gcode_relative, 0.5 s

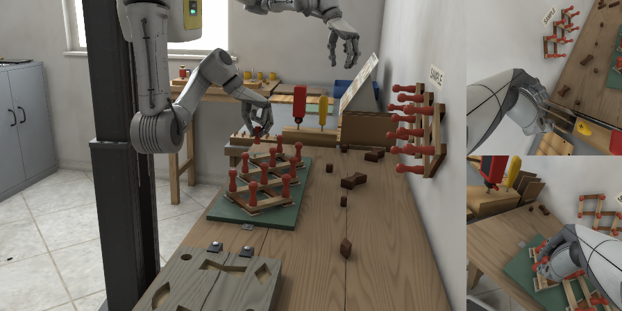R 307 9 925, 5 -4 -100, 100 6 4, 4, tips 17 41 134, 25 60 135, 6 61 135, -11 46 60. L 562 248 1107, 0 0 -100, -71 71 0, 46, tips 13 -20 134, 26 -82 135, 6 -81 135, -11 -43 71. Camera 413 -1218 1275, -14 94 -33, 99 14 0

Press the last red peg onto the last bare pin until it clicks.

T1 G91 G1 X-0.6 Y-41.8 Z-5.5 A-0.3 B-0.3 C-2.6 S0.0
T1 M100 (thumb) -1.0 -3.9 1.4
T1 M100 (index) 0.9 1.3 1.5
T1 M100 (middle) 0.2 1.1 0.6
T2 G91 G1 X0.0 Y0.0 Z0.0 A0.0 B0.0 C0.0 S45.5
